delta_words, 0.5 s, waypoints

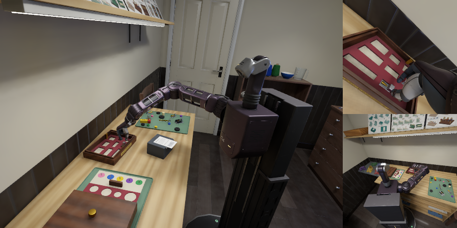R -228 615 978, 12 99 -3, -94 12 31, 10, tips 13 23 105, 13 55 106, 6 37 55, -9 35 49, -19 35 44. Base. Camera 669, 3 41 91, 100 -8 0

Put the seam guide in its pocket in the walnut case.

R right 17 up 25 away 177 tipaway 2 cw 25 tipleft 2 open 1t499500500i500502500m499499507r500499507l501499505
